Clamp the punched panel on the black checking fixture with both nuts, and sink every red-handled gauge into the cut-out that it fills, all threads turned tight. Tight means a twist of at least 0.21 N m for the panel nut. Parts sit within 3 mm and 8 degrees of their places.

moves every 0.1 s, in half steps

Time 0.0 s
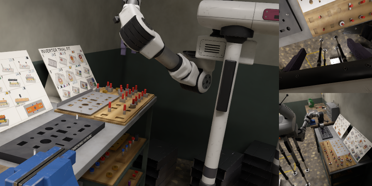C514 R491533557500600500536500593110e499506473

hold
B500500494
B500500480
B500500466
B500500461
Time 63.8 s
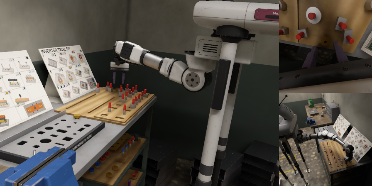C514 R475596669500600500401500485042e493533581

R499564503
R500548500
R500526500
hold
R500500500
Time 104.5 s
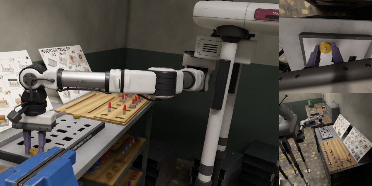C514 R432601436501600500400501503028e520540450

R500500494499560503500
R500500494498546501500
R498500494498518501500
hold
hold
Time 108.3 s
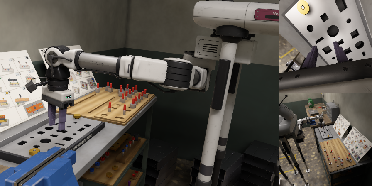C514 R441588463500600499422500563042e530532446

R537502606502504499500
R537500604500506500500
R539500603
R539500603502504499500
R537502604502506499500
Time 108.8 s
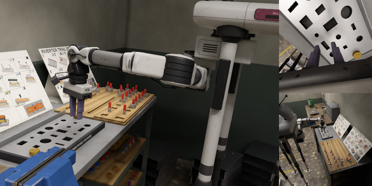C514 R451588490500600499425500566031e530529447

R537502604
R539500603502504499500
R538500601502506499500
R536500602500506500500
R536500602500504500500
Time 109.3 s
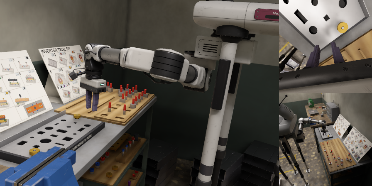C514 R460589518499600500428500570031e522526452

R537500604502504499500
R539500603501506497500
R538500601
R535502600500504500500
R536502596501504502500
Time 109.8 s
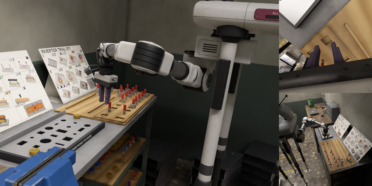C514 R470589545500600499431500572031e507523463

R528500577502504499500
R519500553502504499500
R510500526
hold
hold
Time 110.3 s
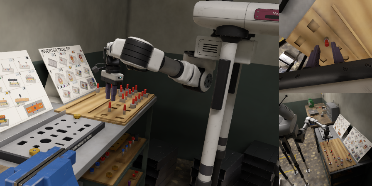C514 R474589557500600500433500574031e500522471

hold
R498500501
hold
hold
hold
R501522504
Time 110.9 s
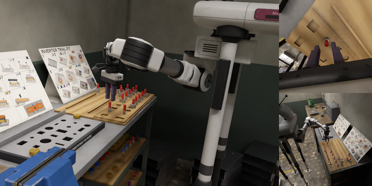C514 R474589557500600500433500574031e500522471

R500542506
R500546504
R498538501
R500522500
hold
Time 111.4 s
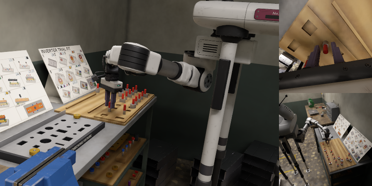C514 R474598558500600500433500574031e498526472

hold
R500500500499500498470
hold
R500500500500500500500
hold
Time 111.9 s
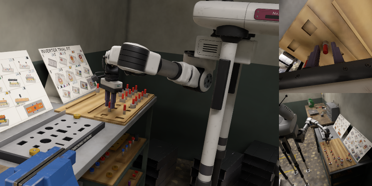C514 R474598558500600500433500574031e497526472

hold
hold
hold
hold
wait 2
R500472500
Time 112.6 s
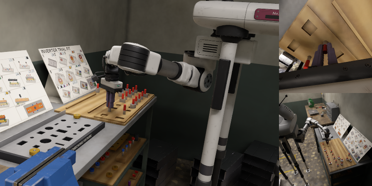C514 R474598558500600500433500574011e498526472

R499442496
R491424482
R481426462
R467452438
R456480416
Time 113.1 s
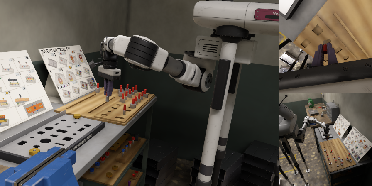C514 R470582550500600500433500574011e504520467

R452496405500502500500
R451498403
R449500404
R449500404
R449500404
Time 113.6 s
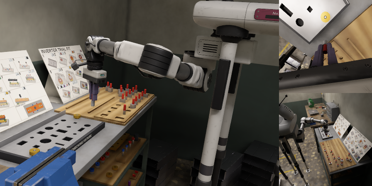C514 R459582527500600501433500575011e516525456

R451500403498502501500
R452500405
R452504407
R455520414
R464536430
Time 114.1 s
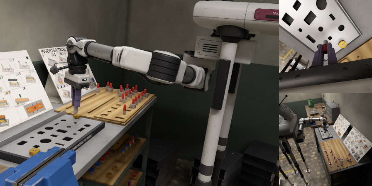C514 R445583500501600500434500575011e521529452

R478544459
R492542486
R498528501
hold
hold
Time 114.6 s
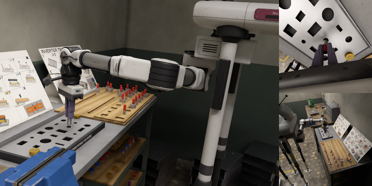C514 R442592495500600500434500575011e521534451

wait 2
R499502503
R499504503499500498500
R500508500
R500510500
R500512500
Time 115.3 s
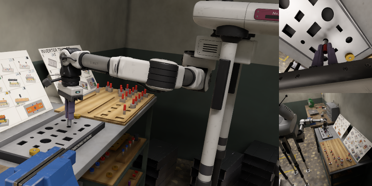C514 R442593495501600499434501575011e520534451

R500512500
R500512500
R500510500
R501512502
R501512502
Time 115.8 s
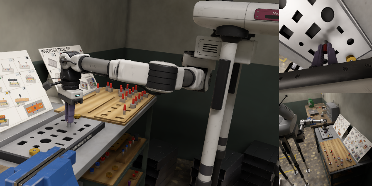C514 R442597495501600499434501575011e520536451

R500512500
R502512499
R502510499
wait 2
R501502502500500500515
hold
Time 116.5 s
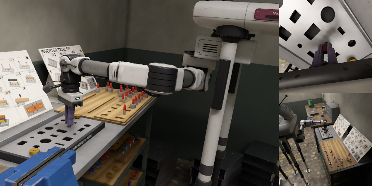C514 R442599495500600499434501575011e520537451

hold
hold
R500502500
hold
hold
hold
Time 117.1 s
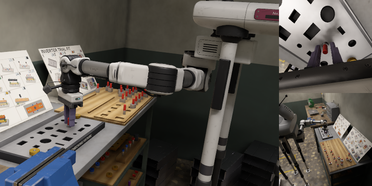C514 R442599495501600499434501575026e520537451

R500468500
R506440504
R530442531
R554464560
R569484578
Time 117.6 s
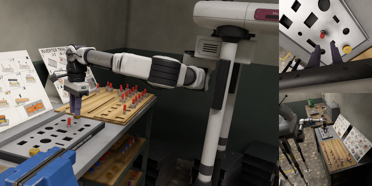C514 R448589502500600499434501575026e522531451

R575496582502500499504
R576500584502498499500
R576500584
R575500586
R574500585
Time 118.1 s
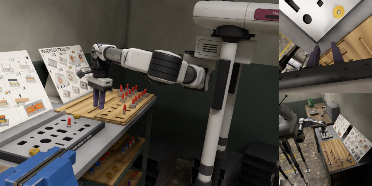C514 R465588522500600500433500575030e521528452

R576502584
R576502584
R574500585502498499500
R570500580
R557500563
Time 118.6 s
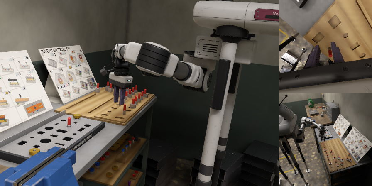C514 R487588546500600500433500574030e511523460

R541500544
R522500523
hold
hold
R497500499500500500500
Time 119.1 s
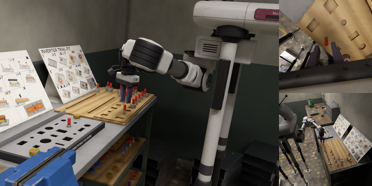C514 R492588552500600500433500574030e508522464

hold
hold
R499522503
R500544504
R500550504
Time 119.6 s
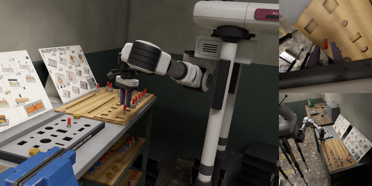C514 R492594553500600500433500574030e506523464

R499540503
R500522500
hold
hold
R500500500500500500470
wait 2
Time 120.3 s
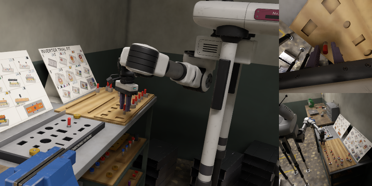C514 R492598553500600500433500574030e505526465

hold
hold
hold
hold
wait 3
R500470500
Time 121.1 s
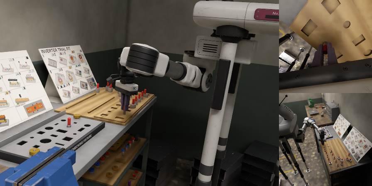C514 R492598553500600500433500574011e505526465

R499440496
R491424482
R479426463
R462452436
R452480416
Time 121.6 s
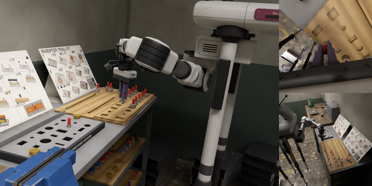C514 R487582545500600500433500574011e514521459

R445498405
R445500404498502501500e557516460
R445500405
R445500405
R445500404
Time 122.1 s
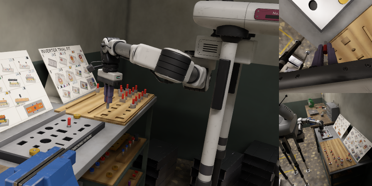C514 R474582520500600500433500575011e528527448

R445500405
R445500405498502501500
R445500405
R445500404
R446504407
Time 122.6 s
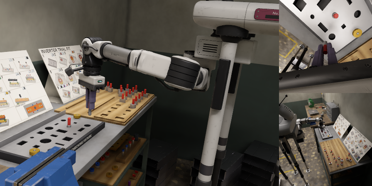C514 R459582494501600500434500575011e534531445

R449518415
R457534429
R475544458
R490546487
R497528499
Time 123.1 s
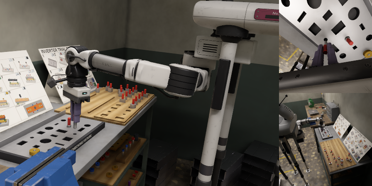C514 R451590479501600500434501575011e534536444

R501510502
hold
hold
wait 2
R501502502
R501506502
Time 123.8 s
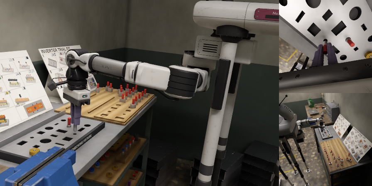C514 R451592480500600499434501575011e534537444

R501510502
R500510500
R500512500
R500512500
R500512500
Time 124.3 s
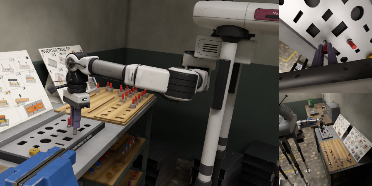C514 R451595480500600499434501575011e534538444

R500510500
R500512500
R500512500
R500512500
R500510500
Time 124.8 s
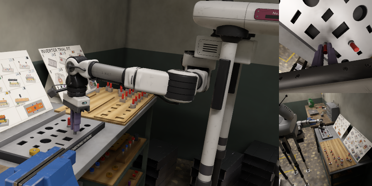C514 R451598480500600499434501575011e533540444

R500510500
R500508500
hold
hold
R502502499499502498515
hold
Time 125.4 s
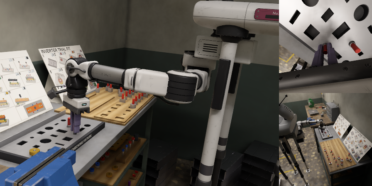C514 R451599480501600499435501576011e533540444

hold
R500502500
hold
hold
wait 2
R500468500
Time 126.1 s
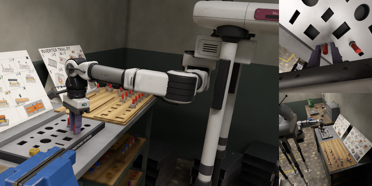C514 R451599480501600499435501576026e533540444

R503440507
R520442539
R540464574502498499500
R548484595
R552494600500498500504
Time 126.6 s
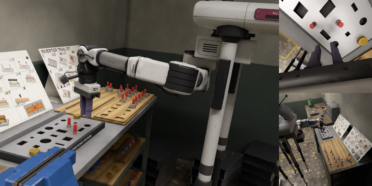C514 R459588495501600500434501575026e533534445

R553500602
R551500602
R551502602
R553500602502500499500
R553500602
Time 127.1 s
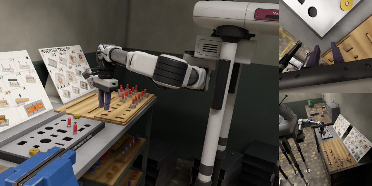C514 R473588523500600499434501575030e526531449

R551500602
R551500602
R551500602502498499500
R552500600
R552500600
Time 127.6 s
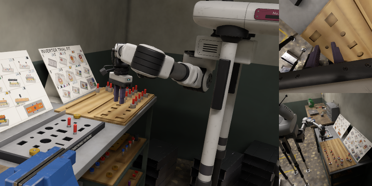C514 R486588550500600500433501574030e509526461

R553500602
R551500602
R550500600
R548500595
R541500576
